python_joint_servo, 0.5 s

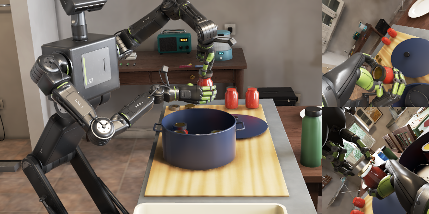R joints 46 -2 -71 94 -18 -42 145, 466 268 1026, 14 99 -8, 99 -15 0, 52, tips 15 13 124, 21 80 125, 4 81 125, -13 83 121, -28 84 109. L joints 129 18 -136 74 121 -115 138, 471 253 1101, -23 -3 -97, 33 -94 -5, 51, tips 14 -14 124, 24 -81 125, 7 -80 125, -10 -43 56, -22 -42 51. Torso joints 410. Base. Camera 1488 -1437 1634, -56 76 -33, 81 58 -5
right.servo_j([0.800, -0.038, -1.234, 1.639, -0.306, -0.727, 2.525])
right.gripper.move(0.052)
right.move_thumb(0.015, 0.013, 0.124)
right.move_index(0.021, 0.080, 0.125)
right.move_middle(0.004, 0.081, 0.125)
right.move_ring(-0.013, 0.083, 0.121)
right.move_little(-0.028, 0.084, 0.109)
left.servo_j([2.246, 0.315, -2.375, 1.286, 2.104, -2.008, 2.411])
left.gripper.move(0.051)
left.move_thumb(0.014, -0.014, 0.124)
left.move_index(0.024, -0.081, 0.125)
left.move_middle(0.007, -0.080, 0.125)
left.move_ring(-0.010, -0.043, 0.056)
left.move_little(-0.022, -0.042, 0.051)
torso.move(0.410)
base.move(0.000, 0.000, 0.000)

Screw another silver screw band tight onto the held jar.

right.servo_j([0.802, -0.038, -1.235, 1.640, -0.302, -0.729, 2.524])
right.gripper.move(0.037)
right.move_thumb(0.016, 0.050, 0.114)
right.move_index(0.021, 0.060, 0.122)
right.move_middle(0.004, 0.071, 0.123)
right.move_ring(-0.012, 0.077, 0.121)
right.move_little(-0.026, 0.081, 0.109)
left.servo_j([2.317, 0.349, -2.376, 1.494, 2.044, -1.881, 2.614])
left.gripper.move(0.036)
left.move_thumb(0.016, -0.038, 0.120)
left.move_index(0.022, -0.069, 0.124)
left.move_middle(0.007, -0.068, 0.123)
left.move_ring(-0.010, -0.044, 0.056)
